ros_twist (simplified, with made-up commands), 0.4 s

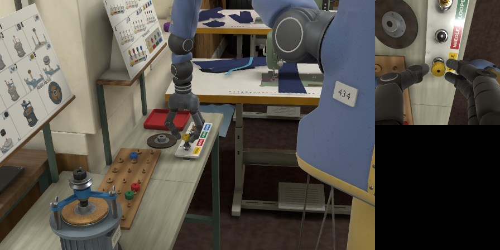R 48 -780 80, -1 0 -100, -64 77 0, 33, tips 0 -28 177, 15 27 178, -15 27 178. Base. Camera 1063 538 936, -55 -71 -44, -78 63 -4

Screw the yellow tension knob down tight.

twist: {linear: {x: 0.001, y: 0.003, z: 0.001}, angular: {x: 0.03, y: 0.01, z: 1.87}}
gripper: {position: 0.033}
thumb: {thumb_x: 0.000, thumb_y: 0.000, thumb_z: 0.000}
index: {index_x: 0.000, index_y: 0.000, index_z: 0.000}
middle: {middle_x: 0.000, middle_y: 0.000, middle_z: 0.000}
cmd_vel: {linear: {x: 0.000, y: 0.000}, angular: {z: 0.000}}
